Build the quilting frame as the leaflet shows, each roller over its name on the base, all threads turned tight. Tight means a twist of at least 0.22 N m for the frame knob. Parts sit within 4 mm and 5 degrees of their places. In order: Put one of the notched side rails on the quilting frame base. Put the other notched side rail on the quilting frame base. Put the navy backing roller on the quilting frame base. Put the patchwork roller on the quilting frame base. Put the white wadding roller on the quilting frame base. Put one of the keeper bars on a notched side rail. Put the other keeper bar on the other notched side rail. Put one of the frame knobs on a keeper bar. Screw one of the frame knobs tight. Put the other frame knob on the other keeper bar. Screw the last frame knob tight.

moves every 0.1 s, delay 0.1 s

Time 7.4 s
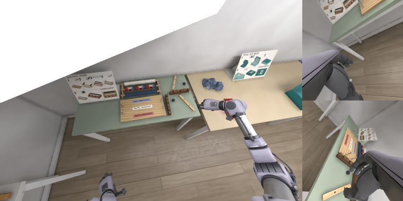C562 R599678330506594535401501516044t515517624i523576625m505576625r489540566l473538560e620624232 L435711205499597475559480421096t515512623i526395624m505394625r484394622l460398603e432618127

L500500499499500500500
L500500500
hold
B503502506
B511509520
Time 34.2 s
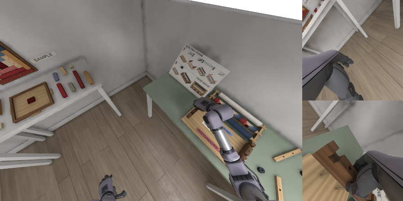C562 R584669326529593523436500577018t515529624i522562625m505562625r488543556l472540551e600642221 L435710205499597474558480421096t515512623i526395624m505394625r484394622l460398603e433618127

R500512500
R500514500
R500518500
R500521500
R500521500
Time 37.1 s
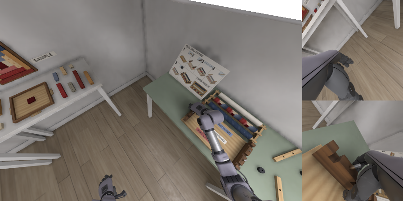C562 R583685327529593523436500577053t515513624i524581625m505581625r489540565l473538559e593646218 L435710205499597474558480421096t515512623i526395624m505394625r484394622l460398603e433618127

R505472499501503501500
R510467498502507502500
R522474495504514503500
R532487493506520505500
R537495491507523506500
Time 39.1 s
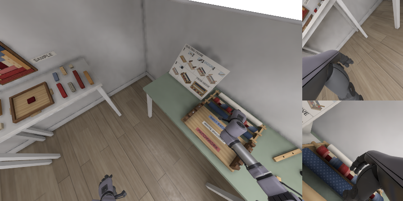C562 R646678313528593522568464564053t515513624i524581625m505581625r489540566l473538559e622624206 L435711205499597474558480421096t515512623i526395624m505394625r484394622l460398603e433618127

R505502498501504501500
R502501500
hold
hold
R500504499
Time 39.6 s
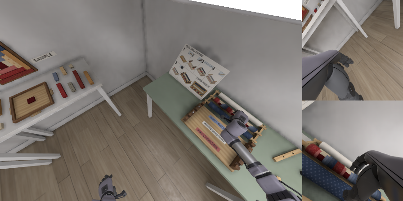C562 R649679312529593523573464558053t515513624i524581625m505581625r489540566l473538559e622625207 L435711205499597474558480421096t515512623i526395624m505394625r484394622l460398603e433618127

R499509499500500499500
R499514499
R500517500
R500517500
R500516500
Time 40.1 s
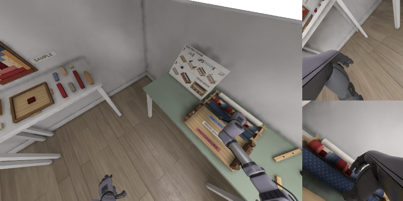C562 R649685312530593522573463558053t515513624i524581625m505581625r489540566l473538559e616631207 L435710205499597474558480421096t515512623i526395624m505394625r484394622l460398603e433618127

R500512500
R500508499
R500504500
R500501500
hold
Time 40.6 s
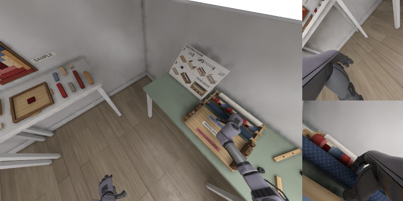C562 R649690312530593523573463558053t515513624i524581625m505581625r489540566l473538559e613633208 L435710205499597474558480421096t515512623i526395624m505394625r484394622l460398603e433618127

hold
Rt500502500i500498500m500498500
Rt500506500i500495500m500495500
hold
Ri500495500m500495500
Rt500503500i500495500m500495500
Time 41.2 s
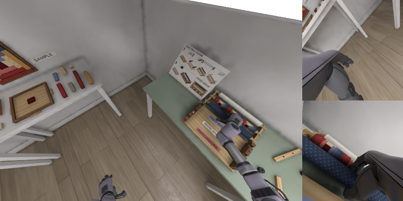C562 R649690312529593523573463558045t515517624i523577625m505577625r489540566l473538559e614633208 L435710205499597474558480421096t515512623i526395624m505394625r484394622l460398603e433618127

Rt500503500i500495500m500495500
Rt500503500i500495500m500495500
Rt500503500i500500501m500499500
Rt500505499i500498499m500498499r500500499
Rt501516497i499492498m500493497r500500497l500500498
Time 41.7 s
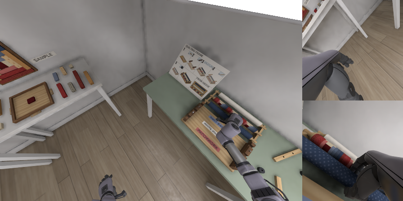C562 R649690312530593523573463558038t515520624i523572626m505572626r489540566l473538559e614633208 L435711205499597474558480421096t515512623i526395624m505394625r484394622l460398603e433618127

Rt502525493i499487496m500487495
Rt503527493i499486497m500487496r500500497l500500497
R500499500t503527492i499486497m500486496r500500497
R500492500l500500498
R500484500r500500497l500500498
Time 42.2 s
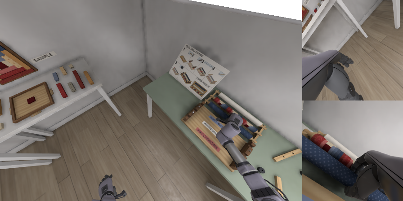C562 R649690312529593523573463558034t515522624i523570625m505570625r489540562l473538556e614632207 L435710205499597474558480421096t515512623i526395624m505394625r484394622l460398603e433618127

R499474499r500500497l500500498
R494467496
R482468488500500501500t503527492r500501497l500501498
R471476480499500502500
R468488478
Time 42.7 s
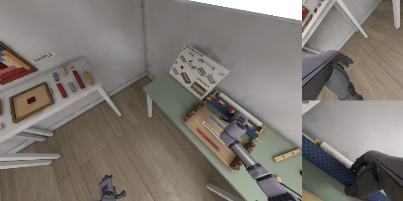C562 R643675308529593523573463558034t515522624i523571625m505571625r488541558l473538553e625621203 L435711205499597474558480421096t515512623i526395624m505394625r484394622l460398603e432618127

R471497481499499501500i499486496r500501499l500501498
R478500485499499501500
R485500490
R493500495
hold
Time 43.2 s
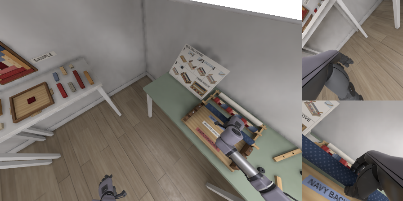C562 R632674300527594522573465559034t515522624i523570625m505570625r488542556l472539551e622622197 L435710205499597474558480421096t515512623i526395624m505394625r484394622l460398603e433618127

hold
hold
R500501501
R500503501499499500500
R500504501
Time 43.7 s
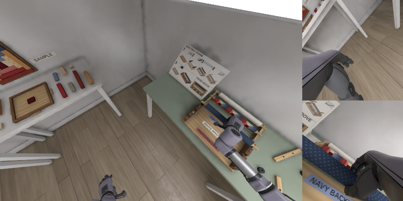C562 R631674300527594522573465559034t515522624i523570625m505570625r488542556l472540551e621623197 L435710205499597474558480421096t515512623i526395624m505394625r484394622l460398603e433618127

R500505500
R500506500
R500506500
R500506500
R500507500
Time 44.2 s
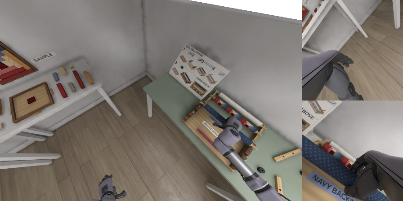C562 R631677300527594521573466560034t515522624i523570625m505570625r488542556l472540551e618626196 L435710205499597474558480421096t515512623i526395624m505394625r484394622l460398603e433618127

R500507501
R500507500
R500507500
R500505500
R500503500
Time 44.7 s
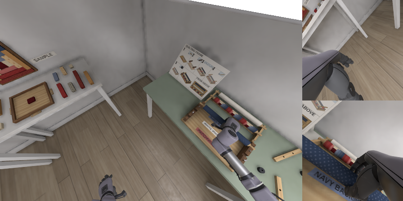C562 R631681300527594521573466560034t515522624i523570625m505570625r488542556l472540551e616629196 L435710205499597474558480421096t515512623i526395624m505394625r484394622l460398603e433618127

hold
hold
R500500500
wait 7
Rt503526492i499487497m500488496r500501499l500501500
Rt501513498i500494499m500494499
Rt500499500i500501500m500499500r500499500l500499500
Rm500501500r500499501l500499500
hold
Rt500500499i500501500m500501500
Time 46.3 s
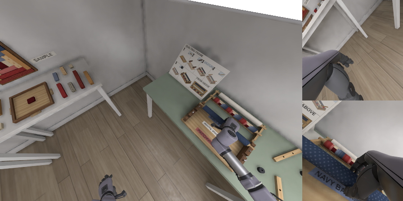C562 R631682300527594521573466560038t515519624i523572625m505572625r488542556l472539551e615629196 L435711205499597474558480421096t515512623i526395624m505394625r484394622l460398603e433618127

Rt500499500i500501500m500501500
Rt500495500i501505500m500505500r500500501l500500501
Rt500492500i501509500m500509499r500499505l500499504
Rt500494500i501507500m500507500r500498506l500499505
Rr500498506l500499505
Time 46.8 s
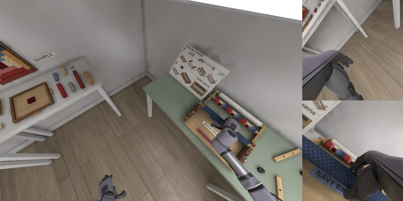C562 R631682300527594521573466560052t515513624i523580625m505580625r489541561l473538554e615629196 L435710205499597474558480421096t515512623i526395624m505394625r484394622l460398603e433618127

Rr500499505l500499505
hold
R500494500t501501500
R500486500r500500501
R503473501
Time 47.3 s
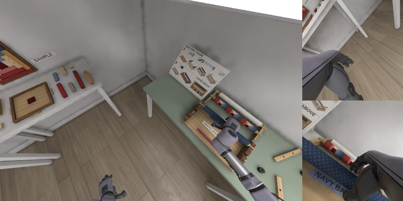C562 R631679300527594521573466560053t515513624i524581625m505581625r489540565l473537559e617627196 L435710205499597474558480421096t515512623i526395624m505394625r484394622l460398603e433618127

R506460503
R517467512500500499500
R533487525500501499500
R544506533501501499500
R546517534502501498500
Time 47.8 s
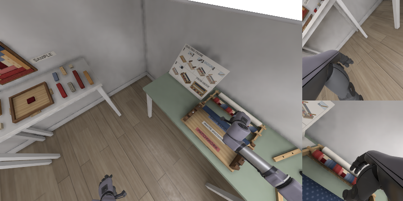C562 R644668310528593522573464559053t515513624i524581625m505581625r489540566l473537559e631612206 L435711205499597474558480421096t515512623i526395624m505394625r484394622l460398603e432618127

R543522531
R538522528501501499500
R530517522
R520512515501500499500
R512508508501500499500
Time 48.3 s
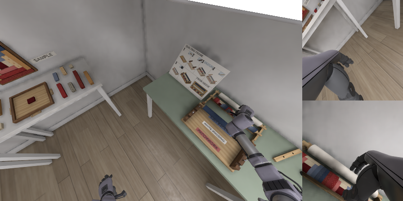C562 R662678323530593523573463558053t515513624i524581625m505581625r489540566l473537559e621626217 L435710205499597474558480421096t515512623i526395624m505394625r484394622l460398603e433618127

hold
hold
hold
hold
R500501500
R500504500501500500500
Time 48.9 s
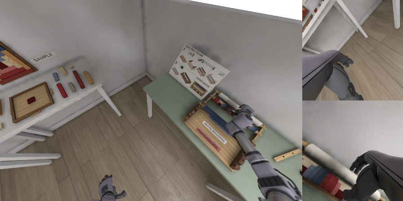C562 R664679323530593523573462557053t515513624i524581625m505581625r489540566l473537559e620627218 L435710205499597474558480421096t515512623i526395624m505394625r484394622l460398603e433618127

R500509501
R499514501
R499518501
R500518500
R500516500
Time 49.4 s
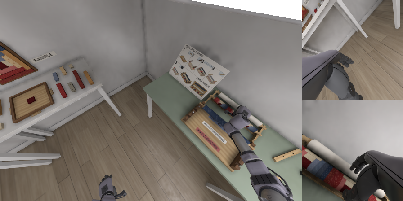C562 R663685324530592524573462557053t515513624i524581625m505581625r489540566l473537559e616630220 L435710205499597474558480421096t515512623i526395624m505394625r484394622l460398603e433618127

R500513500
R500509500
hold
hold
R500500500
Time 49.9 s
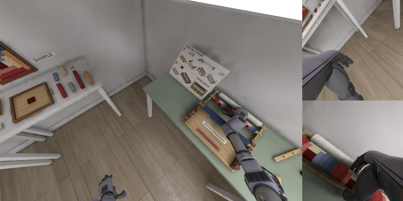C562 R663690324530592524573462557053t515513624i524581625m505581625r489540566l473537559e613633222 L435710205499597474558480421096t515512623i526395624m505394625r484394622l460398603e433618127

hold
Rt500502500i500498500m500498500
Rt500505500i500495500m500495500
Rm500495500
Rt500504500i500495500m500495500
Rt500504500i500495500m500495500
Ri500495500m500495500
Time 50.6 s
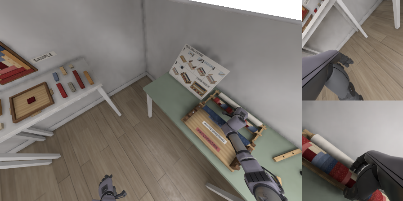C562 R663690324530592524573462557041t515518624i523574625m505574625r489540566l473537559e613633222 L435710205499597474558480421096t515512623i526395624m505394625r484394622l460398603e433618127

Rt500503500i500495500m500495500
Rt500499500i500495500m500495500
Rt500505500i500498500m500497499
Rt501516497i500494498m500493497r500501498l500500498
Rt502528493i499489497m500489496r500500497
Rt502529492i499488497m500488496l500500497
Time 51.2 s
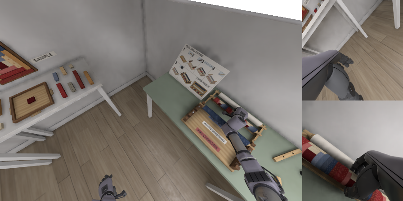C562 R663690324530592524573462557035t515520624i523570625m505570625r489540565l473537558e613633222 L435710205499597474558480421096t515512623i526395624m505394625r484394622l460398603e433618127

R500499500t502529491i499486496m500486495r500500497
R501491500t503528492m500485495r500500497l500500498
R499480499l500500498
R493469494r500500497l500500498
R483464487
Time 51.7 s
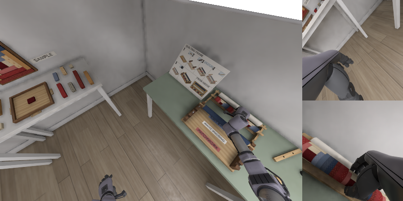C562 R662683323530592524573461557034t515521624i523570625m505570625r489540560l473537555e618629218 L435710205499597474558480421096t515512623i526395624m505394625r484394622l460398603e433618127

R470467477499500501500t503529491i499486497m500486495r500501497l500501498
R459472469
R453480465498500502500
R451485463498499502500r500501499l500501498
R450488463498499502500
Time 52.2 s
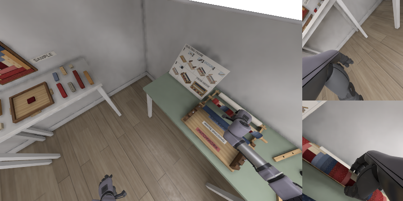C562 R641669306529593523573463558034t515521624i523570625m505570625r488541557l473539552e630613204 L435711205499597474558480421096t515512623i526395624m505394625r484394622l460398603e433618127

R452491463498500502500
R451492463498500502500r500501499l500501499
R451494463498499502500
R450497463498499502500
R451501463499500502500
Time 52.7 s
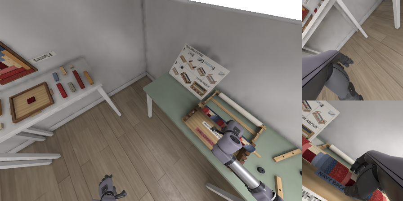C562 R614665286526595520573467560034t515521624i523570625m505570625r488543556l472540550e614626185 L435711205499597474558480421096t515512623i526395624m505394625r484394622l460398603e433618127

R458510470499500502500
R468517477
R481520486
R492518493500500501500
R499510498
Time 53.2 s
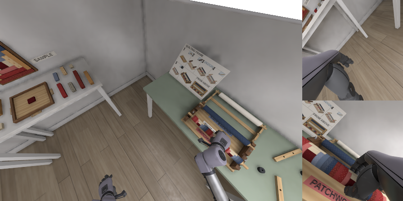C562 R600673275524595519574469560034t515521624i523570625m505570625r488543556l472540550e585638171 L435710205498597474559480421096t515512623i526395624m505394625r484394622l460398603e433618127

hold
hold
hold
R500501500
R501502501
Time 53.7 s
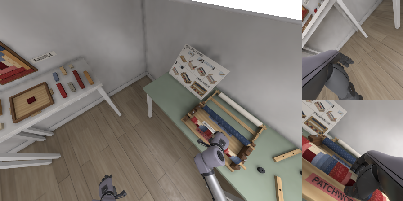C562 R600675275524595519574469560034t515521624i523570625m505570625r488543556l472540550e583638170 L435711205499597474558480421096t515512623i526395624m505394625r484394622l460398603e433618127

R501504501500499501500
R500504500
R500505499
R500506500
R500507500
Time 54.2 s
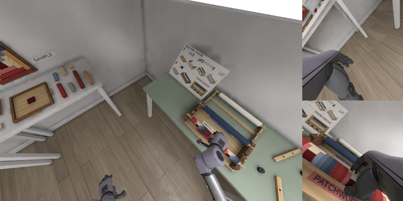C562 R600677275523595519574470560034t515521624i523570625m505570625r488543556l472540550e584638170 L435710205499597474558480421096t515512623i526395624m505394625r484394622l460398603e433618127

R500507500501500500500
R500507500
R500507500
R500506500
R500505500
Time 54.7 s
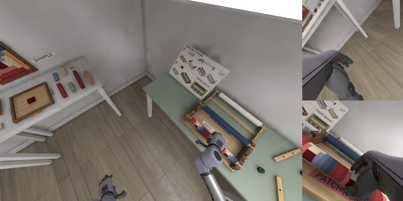C562 R600681275523595520574470560034t515521624i523570625m505570625r488543556l472540550e583638170 L435710205499597474558480421096t515512623i526395624m505394625r484394622l460398603e433618127

hold
hold
R500501500t503522495i499489498m500490497
Rt501508499i500496499m500496499
Rt500499500i500501500m500501500
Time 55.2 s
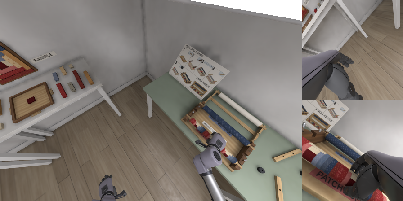C562 R600682275523595520574470560034t515521624i523570626m505570625r488543556l472540550e582638170 L435711205499597474558480421096t515512623i526395624m505394625r484394622l460398603e433618127

hold
Ri500501500m500501500
R500501500t500499500
Rt500497500i500503500m500502500
Rt500494500i501507500m500507500r500499503l500499503
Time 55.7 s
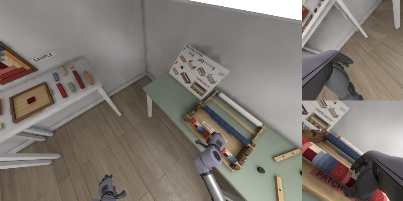C562 R600682275523595520574470560038t515519624i523572626m505572626r488543556l472540550e582638170 L435711205499597474558480421096t515512623i526395624m505394625r484394622l460398603e433618127

Rt500493500i501509500m500510500r500498506l501498505
Rt500495500m500507500r500497507l501498507
Rt500498500i500503500r500499506
Rr500500504l500500504
R500498500r500500503l500500502
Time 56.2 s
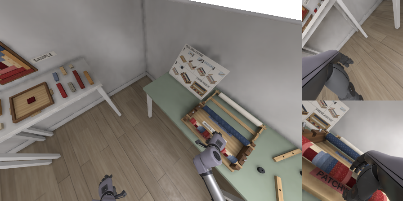C562 R600682275523595520574470560054t515512624i524581626m505581626r489540564l473538558e582638170 L435710205499597474558480421096t515512623i526395624m505394625r484394622l460398603e433618127

R500491500
R501482501
R503471502
R508465506
R522471517500500499500
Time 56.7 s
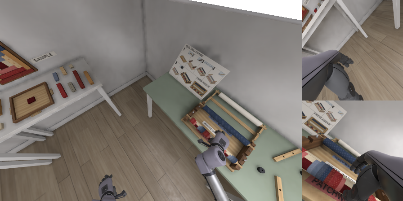C562 R601671276522595520574470560054t515512624i524581626m505581626r489540566l473538559e589636171 L435710205499597474558480421096t515512623i526395624m505394625r484394622l460398603e433618127

R537483529
R546494535500501498500
R548500537501501498500
R547503536
R546503536501500498500
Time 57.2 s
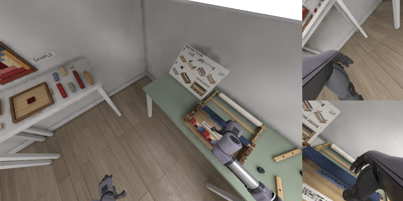C562 R622667292524595521574468559054t515512624i524581626m505581626r489540566l473538559e621621190 L435710205499597474558480421096t515512623i526395624m505394625r484394622l460398603e432618127

R547502537
R547503537501501498500
R547503536
R546504535501500499500
R546504535501500498500
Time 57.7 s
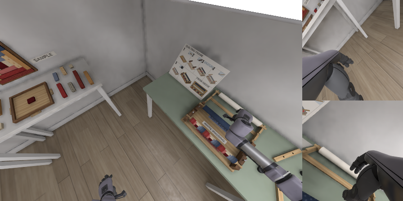C562 R650669314527594522573466559054t515513624i524581626m505581626r489540566l473538559e631612210 L435710205499597474558480421096t515512623i526395624m505394625r484394622l460398603e433618127

R545505535
R545506536502500498500
R544506535502500498500
R536512528
R526518522501500498500
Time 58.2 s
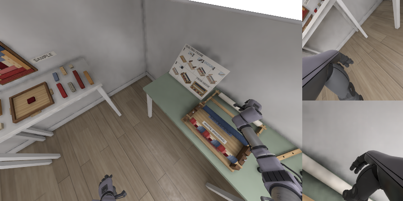C562 R674671332529593523573463557054t515513624i524581626m505581626r489540566l473538559e621624228 L435711205499597474558480421096t515512623i526395624m505394625r484394622l460398603e433618127

R514521513
R503520506
R498513501
R498505500
hold
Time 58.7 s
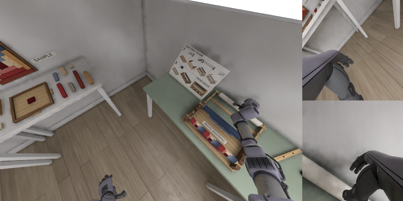C562 R678678335530592523573462557054t515513624i524581626m505581626r489540566l473538559e615628236 L435710205499597474558480421096t515512623i526395624m505394625r484394622l460398603e433618127

hold
hold
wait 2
R500501500
hold
hold
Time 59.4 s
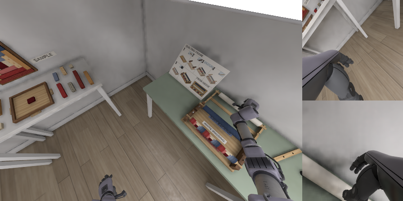C562 R678679335530592523572462557054t515513624i524581626m505581626r489540566l473538559e615628236 L435710205499597474558480421096t515512623i526395624m505394625r484394622l460398603e433618127

hold
R500504500
R501509500
R500514500
R500516500
R500517500
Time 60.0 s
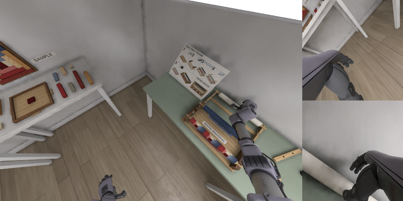C562 R678684335530592523572462557054t515513624i524581626m505581626r489540566l473538559e612630238 L435710205499597474558480421096t515512623i526395624m505394625r484394622l460398603e433618127

R500516500
R499513500
R500509500
R500504500
hold
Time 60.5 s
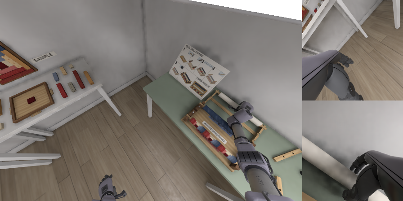C562 R678690335530592523573462557054t515513624i524581626m505581626r489540566l473538559e609631242 L435710205499597474558480421096t515512623i526395624m505394625r484394622l460398603e433618127

hold
Rt500502500i500498500m500498500
Rt500505500i500495500m500495500
Rm500495500
Rt500505500i500495500m500494500
Rt500504500i499495500m500494500
Rt500504500i499494500m500494500
